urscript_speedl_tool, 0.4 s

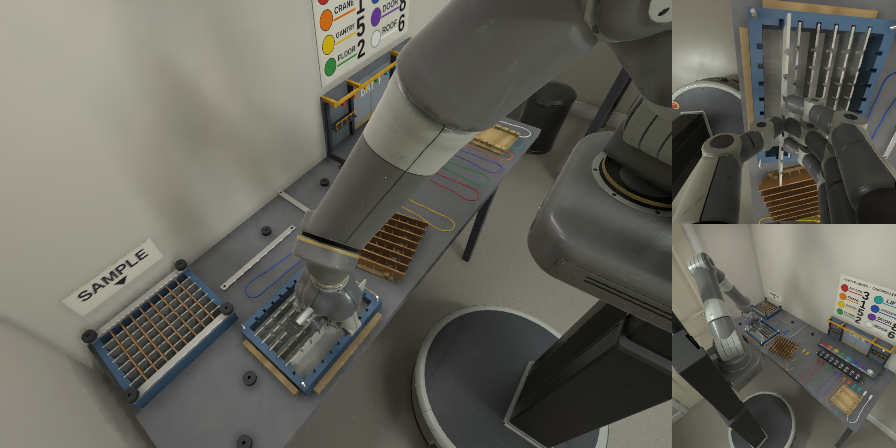R -60 662 313, -8 99 8, -74 -12 66, 0, tips 0 -12 175, 30 9 178, 0 9 178, -30 10 178. Base. Camera 1556, -6 77 64, 100 7 0

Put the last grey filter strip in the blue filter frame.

speedl(in_tool([0.009, -0.005, 0.038, 0.00, 0.00, 0.00]), a=5)
rq_move(255)
set_thumb([0.000, 0.000, 0.000])
set_index([0.000, 0.000, 0.000])
set_middle([0.000, 0.000, 0.000])
set_ring([0.000, 0.000, 0.000])
set_base([0.000, 0.000, 0.000])
